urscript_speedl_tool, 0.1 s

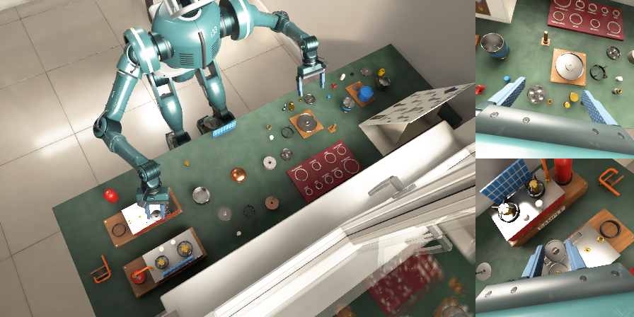R -197 1187 265, 4 84 -54, -100 1 -6, 41. L 456 1175 869, 25 82 -51, -89 -1 -45, 110. Base. Camera 1299, 9 92 39, 100 -9 0

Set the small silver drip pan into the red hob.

speedl(in_tool([-0.052, 0.170, 0.057, -0.17, 0.04, 0.33]), a=5) # right
rq_move(169) # right
speedl(in_tool([0.000, 0.000, 0.000, 0.00, 0.00, 0.00]), a=5) # left
rq_move(0) # left
set_base([0.000, 0.000, 0.00])
